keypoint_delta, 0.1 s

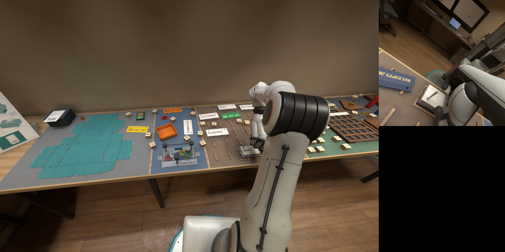R 376 614 470, 0 100 0, 9 0 -100, 33, tips 19 29 162, 22 104 163, 9 62 98, -15 59 85, -32 57 78. Base. Camera 1433, 0 69 72, 100 0 0

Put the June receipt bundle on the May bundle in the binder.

R498460499502500505503500496t502499500i500500500m500500506r500499507l501499505 B500500500
